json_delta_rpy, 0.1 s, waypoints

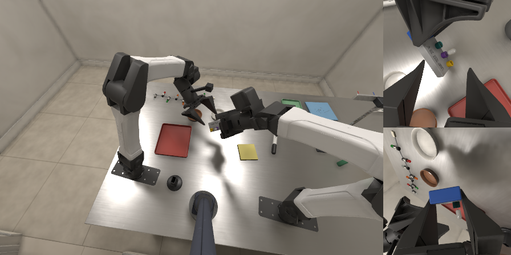R 320 -33 121, 33 51 -80, -68 -45 -57, 41. L 309 49 144, -31 -64 -70, -84 53 -10, 70. Camera -90 18 635, 55 15 -82, 25 -97 0

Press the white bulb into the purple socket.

{"right": {"position": {"x": 8.4, "y": 23.2, "z": 14.6}, "rotation": {"roll": -9.6, "pitch": -15.0, "yaw": 7.7}, "grip": 0.49}, "left": {"position": {"x": 18.6, "y": 6.6, "z": -8.6}, "rotation": {"roll": 10.2, "pitch": 16.2, "yaw": 16.7}, "grip": 0.95}}
